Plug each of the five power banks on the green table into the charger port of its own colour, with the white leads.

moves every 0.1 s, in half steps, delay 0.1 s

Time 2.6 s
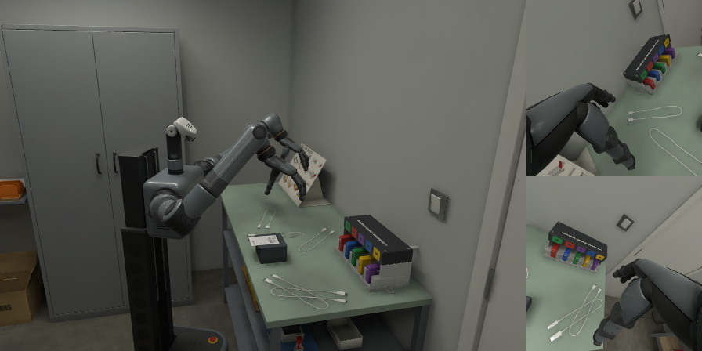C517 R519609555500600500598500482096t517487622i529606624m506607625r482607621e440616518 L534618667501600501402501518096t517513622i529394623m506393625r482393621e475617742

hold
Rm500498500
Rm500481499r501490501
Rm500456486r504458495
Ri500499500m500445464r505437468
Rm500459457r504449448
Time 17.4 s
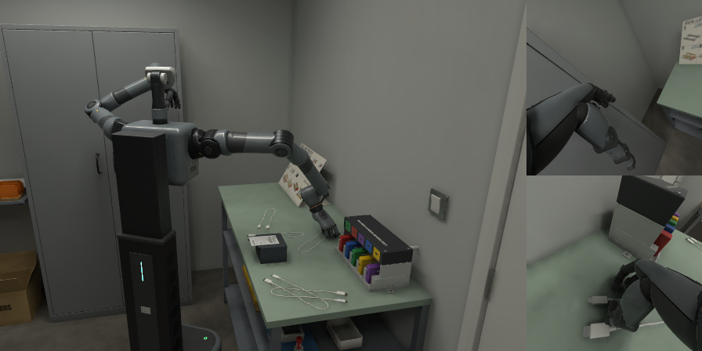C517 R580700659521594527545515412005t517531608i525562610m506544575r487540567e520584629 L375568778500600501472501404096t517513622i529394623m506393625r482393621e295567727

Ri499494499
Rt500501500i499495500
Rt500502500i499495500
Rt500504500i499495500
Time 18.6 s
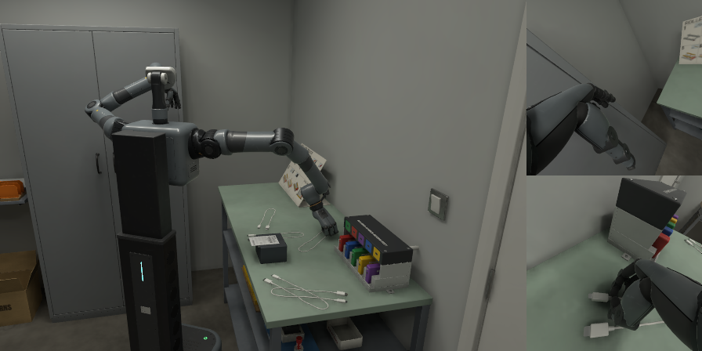C517 R580695659521594527545516412000t516537607i524550609m506544572r487540564e519578628 L375568778499600501472501404096t517513622i529394623m506393625r482393621e295567727

R500458500t504516492i499485489m500500497r500500497
R500474500t504516491m500500497r500500497
hold
Ri499485488m500500497r500501497
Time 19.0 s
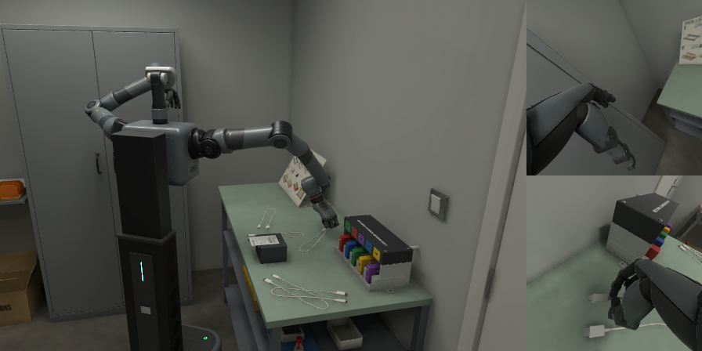C517 R580688659521594527545516412000t516537608i524550609m506544568r487540560e518574626 L375568778499600501472501404096t517513622i529394623m506393625r482393621e295567727

hold
Rm500500497
Rm500501498r500501499
R496500498500502500500
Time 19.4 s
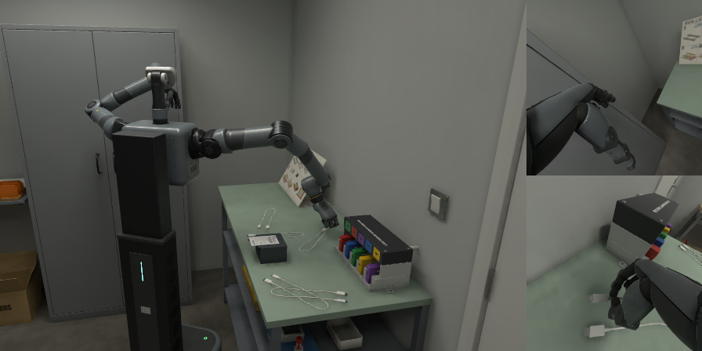C517 R580688659520594527545516412000t516537608i524550609m506544565r487541557e518574626 L375568778499600501472501404096t517513622i529394623m506393625r482393621e295567727

R482498482498508500500
R462494462496514502500
R442492439492522503500
R428492424490528503500
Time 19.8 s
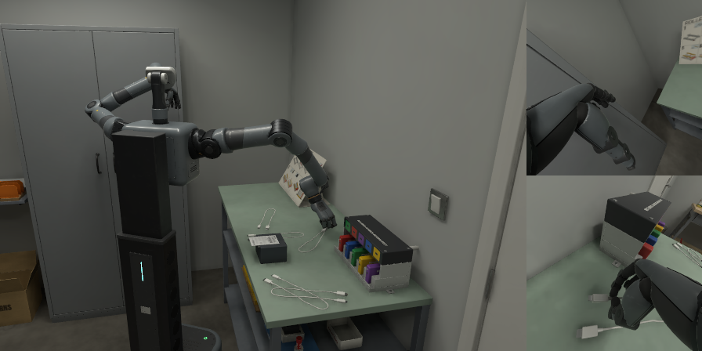C517 R576688655522594525540515410000t516537608i524550609m506545564r487542557e517571626 L375568778499600501472501404096t517513622i529394623m506393625r482393621e295567727

R421490417490530503500
R423490415489532505500
R440488407487538507500
R461488399485544508500
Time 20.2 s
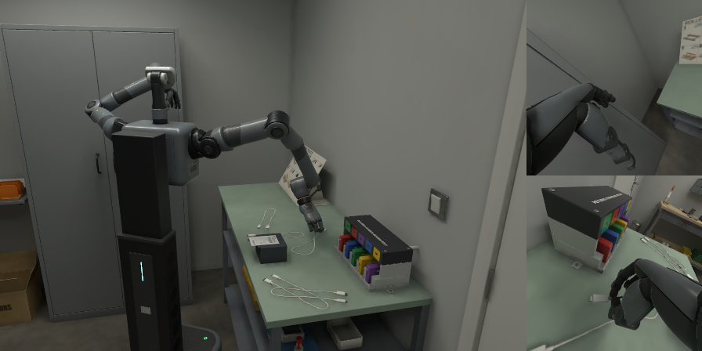C517 R558685635524597511516507401000t516537608i524549609m506545564r487542557e513562623 L375568778499600501472501404096t517513622i529394623m506393625r482393621e295567727

R491486400487548511500
R516488407487546513500
R532496427489536511500
R538508452493526509500
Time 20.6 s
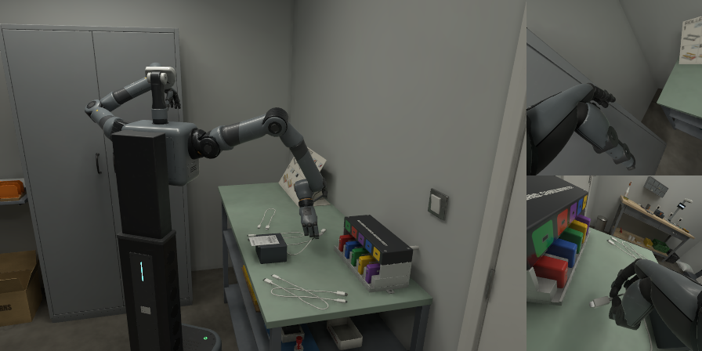C517 R558683614518598493482497402000t514538607i524549609m506545564r487542557e514563622 L375568778500600501472501404096t517513622i529394623m506393625r482393621e295567727

R533514475497516506500r500501499
R525514493
R514508500
R506502501498500498500t504511495i499489491m500500499
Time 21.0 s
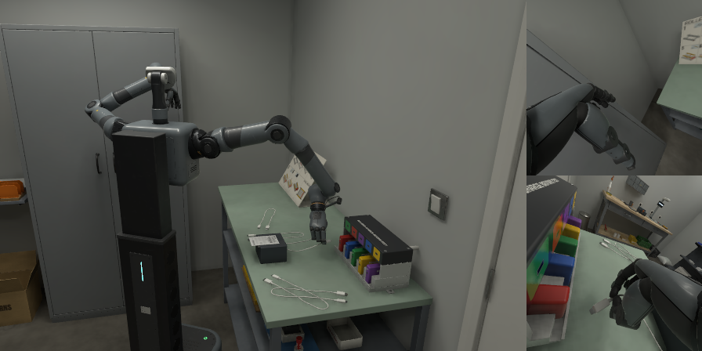C517 R564685609513599490472494404000t514539607i524549609m506545564r486543556e516569622 L375568778499600501472501404096t517513622i529394623m506393625r482393621e295567727

Rt504506498i500493495
hold
hold
R500502502502508498500t504507497
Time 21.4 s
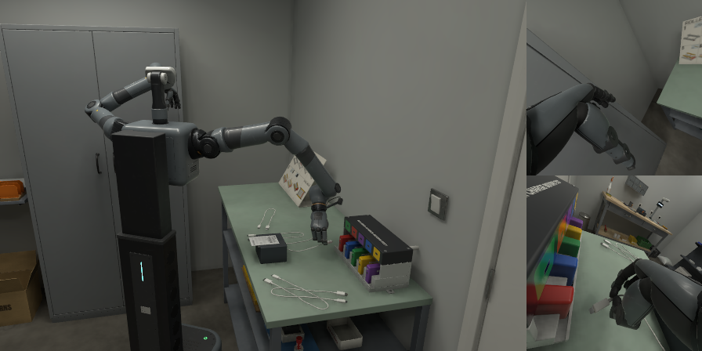C517 R565685609514598489472493404000t514539607i524549609m506545563r486543556e516570623 L375568778499600501472501404096t517513622i529394623m506393625r482393621e295567727

R500502502502518496500
R500502502502528496500
R502504502502532496500
R504504502501534494500
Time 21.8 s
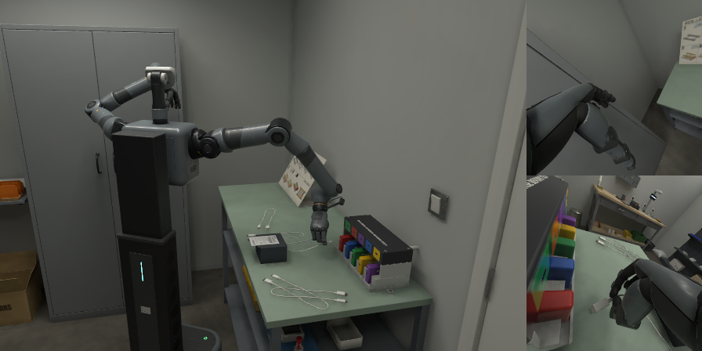C517 R565686610515598489458496409000t514539607i524549609m506545563r486543556e517572623 L375568778500600501472501404096t517513622i529394623m506393625r482393621e295567727

R502504502501534494500t504508496i499491493
R502502502501530494500t504507497i499492494
R500502502500524496500
R500500502500516496500
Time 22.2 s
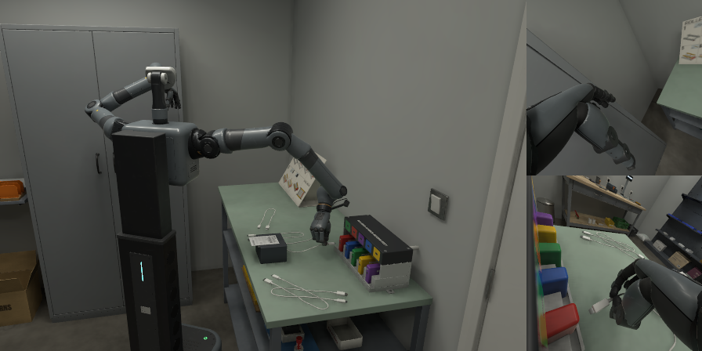C517 R565687610516598485438498422000t514539607i524549609m506545563r486543556e517576623 L375568778499600501472501404096t517513622i529394623m506393625r482393621e295567727

R500500500500510498500
hold
R500500500500502500500
hold
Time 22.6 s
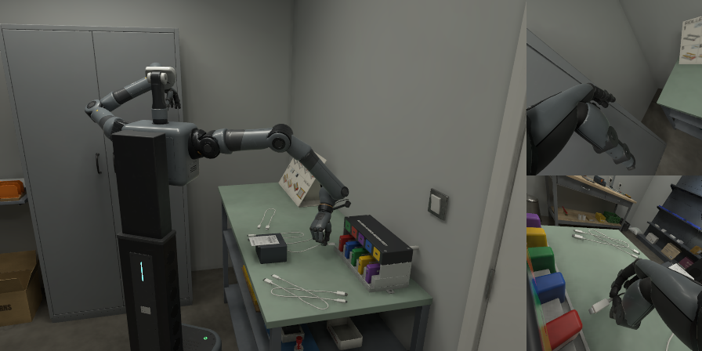C517 R565687610516597484432499426000t514539607i524549609m506545563r486543556e518577623 L375568778499600501472501404096t517513622i529394623m506393625r482393621e295567727

hold
R506502503505498494500
R513502506507496489500
R518500504507496491500
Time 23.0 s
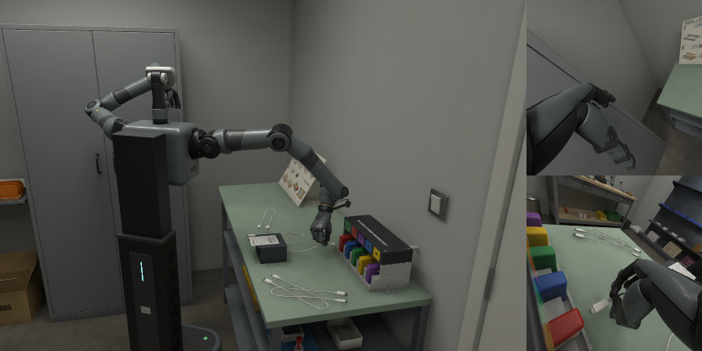C517 R567687611520597487433504426000t514539607i524549609m506545563r486543556e517576623 L375568778499600501472501404096t517513622i529394623m506393625r482393621e295567727

R518498504505496494500
R518498504
R515500506
R513500507
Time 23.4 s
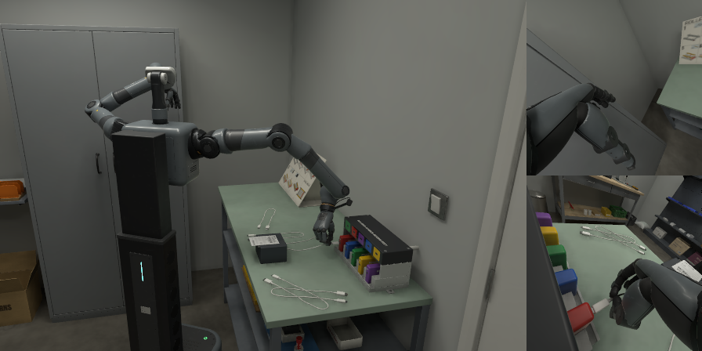C517 R570687612522597489435507425000t514539607i524549609m506545563r486543556e518576623 L375568778500600501472501404096t517513622i529394623m506393625r482393621e295567727

R515500508
R515500506t504508496i499490492
Rt505509495i499488491
Rt505510495i499487490
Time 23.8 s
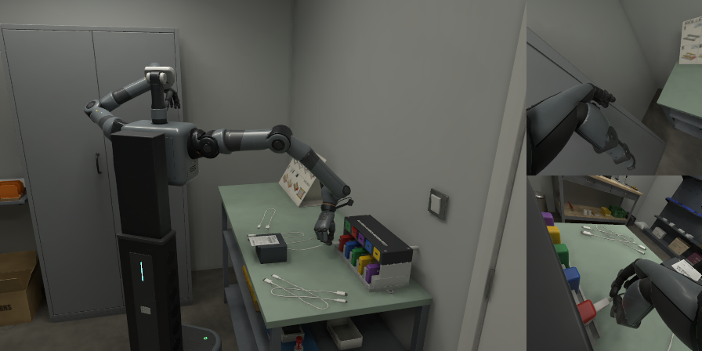C517 R571687612522597489434507425000t514541606i524550610m506545563r486543556e518578623 L374568778500600501472501404096t517513622i529394623m506393625r482393621e295567727

Rt506511494i499485489
Rt506512493i499484487
hold
Rt506512493
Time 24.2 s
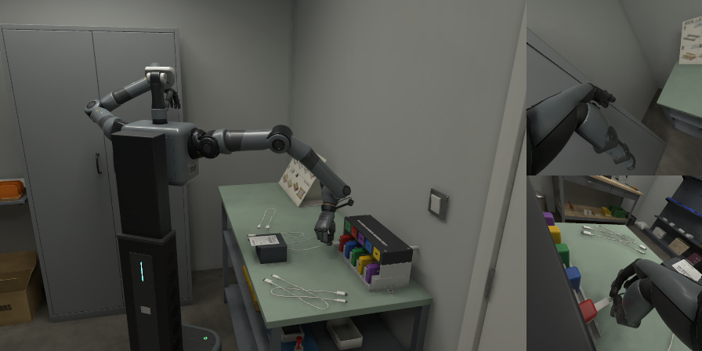C517 R571687612522597489434507425000t514542606i524550610m506545563r486543556e518578623 L374568778500600501472501404096t517513622i529394623m506393625r482393621e295567727

hold
hold
hold
hold
hold
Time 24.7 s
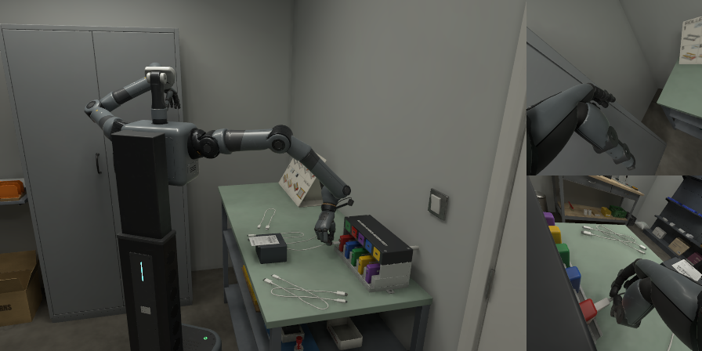C517 R571687612522597489435507425000t514542606i524550610m506545563r486543556e518578623 L374568778500600501472501404096t517513622i529394623m506393625r482393621e295567727

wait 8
R510500503500494498500
R512500503500486498500
R516498504500482498500
R518498504500482498500
